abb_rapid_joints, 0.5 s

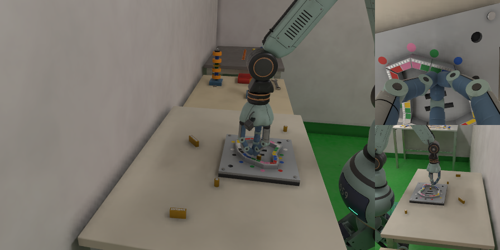R joints 7 7 127 2 36 50, 339 -43 60, -1 0 -100, 53 -85 0, 0, tips 0 -7 147, 6 3 146, -6 3 146. Torso joints 231. Base. Camera 574 731 484, -5 -91 -40, -100 5 0
MoveAbsJ [6.9,7.4,127.4,1.9,36.0,49.6], vmax, fine, tool0;
g_MoveTo 0.0;
Set_thumb [0.0,-6.7,146.9];
Set_index [5.5,3.2,146.3];
Set_middle [-5.6,2.9,146.4];
Set_torso [230.7];
Set_base [0.0,0.0,0.0];

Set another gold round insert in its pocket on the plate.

MoveAbsJ [-3.0,17.8,109.8,-0.6,43.6,12.9], vmax, fine, tool0;
g_MoveTo 25.3;
Set_thumb [0.0,-20.6,146.9];
Set_index [17.9,10.0,147.2];
Set_middle [-18.0,10.1,147.1];
Set_base [0.1,0.0,0.0];
